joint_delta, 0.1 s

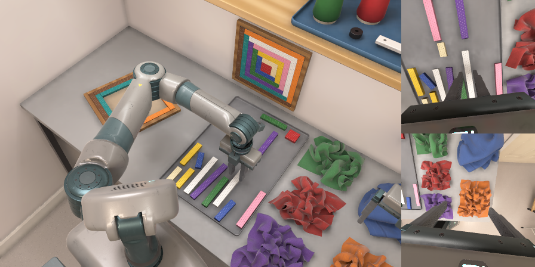R joints 109 58 -87 112 -73 104 -124, 520 -335 281, 0 0 -100, 0 -100 0, 128. L joints 82 34 -90 119 82 -89 91, 507 121 51, 0 0 -100, 11 -99 0, 31. Torso joints 635. Camera -31 -240 1172, 42 41 -81, 70 -72 -1

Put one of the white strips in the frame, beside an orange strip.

L485499492495481509497500
